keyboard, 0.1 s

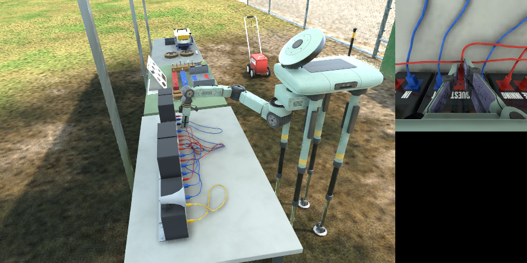R -156 925 1568, -17 98 -3, 14 -1 -99, 12. Base. Camera 1808, -4 53 85, 100 7 0

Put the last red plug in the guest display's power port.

> a5 s1 x12
